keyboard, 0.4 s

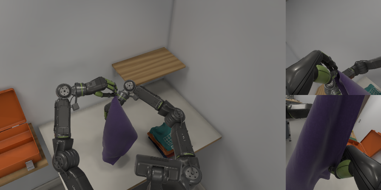R -113 1105 911, -2 92 -39, -86 -21 -46, 0, tips 15 39 125, 21 50 126, 4 48 126, -13 47 122, -28 49 110. L -97 852 874, 67 71 24, -67 71 -23, 0, tips 15 -45 122, 22 -57 125, 4 -57 124, -13 -53 122, -28 -55 109. Base. Camera 1429, 3 70 72, 100 -5 0

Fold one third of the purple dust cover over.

-
